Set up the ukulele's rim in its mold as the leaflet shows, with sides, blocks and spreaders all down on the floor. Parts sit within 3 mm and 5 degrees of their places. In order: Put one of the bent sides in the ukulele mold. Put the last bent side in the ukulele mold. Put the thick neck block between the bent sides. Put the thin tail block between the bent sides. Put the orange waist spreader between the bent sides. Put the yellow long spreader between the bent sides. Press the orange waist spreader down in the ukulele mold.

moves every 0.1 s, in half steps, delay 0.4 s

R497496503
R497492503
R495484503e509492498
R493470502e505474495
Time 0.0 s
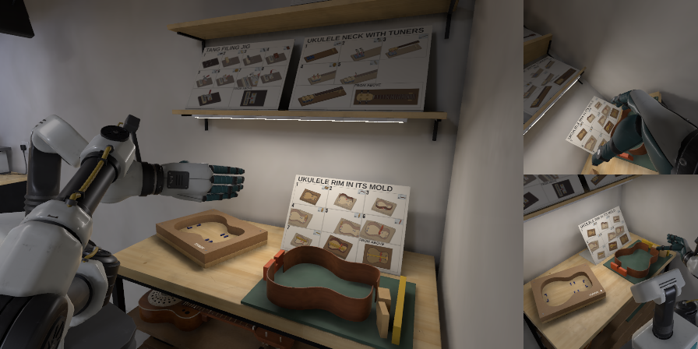C513 R474537420536517592593500463096t515488623i521606624m504606625r487607622l472604602e437554312

R494458500e506456493
R496448501501500498500e498444493
R495440503e485434494
R496442505e485434494
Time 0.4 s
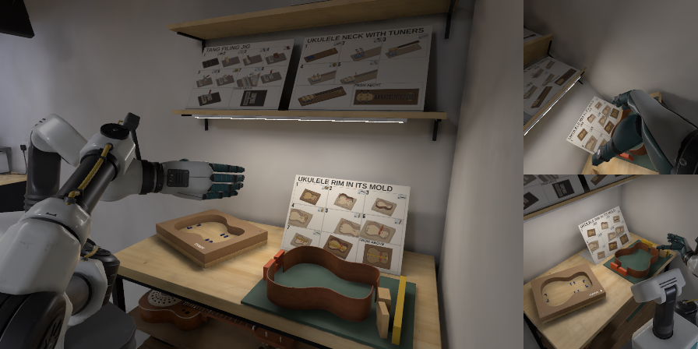C513 R474535420536516592593500463096t515488623i521606624m504606625r487607622l472604602e436553312

R496448505e495440496
R498454506e503446497
R499456504e505448495
R498456506e503448497
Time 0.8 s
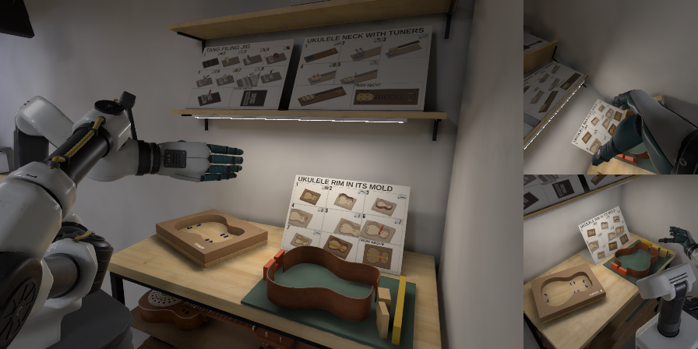C513 R473524419537516592593499463096t515488623i521606624m504606625r487607622l472604602e432542311

R498458506e503448497
R498454506e501446498
R498456506e505448497
R498454506e504446499
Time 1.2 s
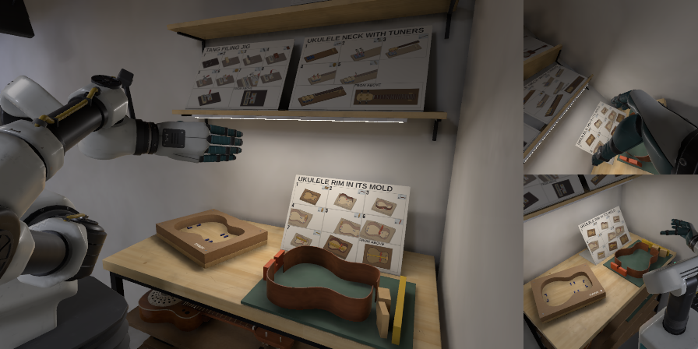C513 R473516419536516592593499463096t515488623i521606624m504606625r487607622l472604602e429529310

R498452508499500502500e502444499
R500452508e504444499
R500454508e506448500
R500458508e507452498
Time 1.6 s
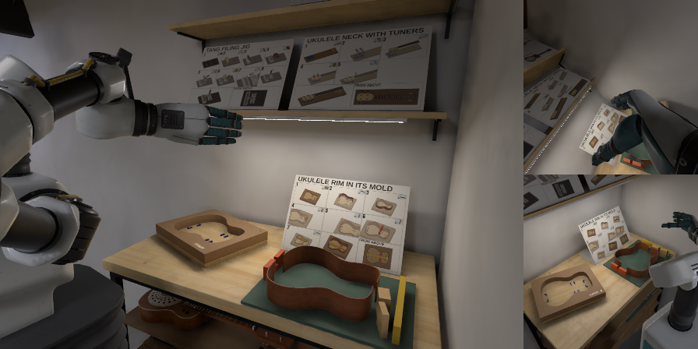C513 R473507419537516592593499463096t515488623i521606624m504606625r487607622l472604602e427517309

R498456506e507452498
R498456508e509452498
R498460508e515456498
R500472508e521466498
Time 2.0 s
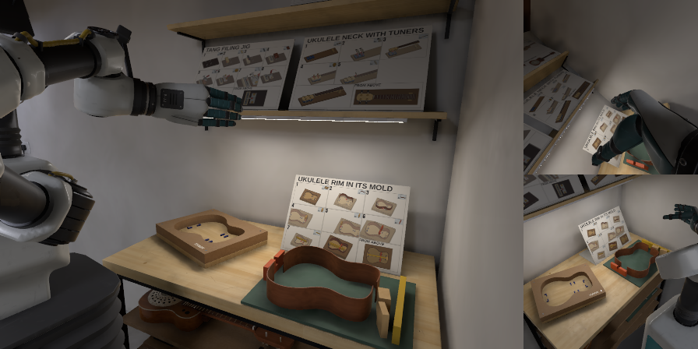C513 R473498419536516592593500463096t515488623i521606624m504606625r487607622l472604602e426505309

R500484508e519484499
Re515498500
hold
hold
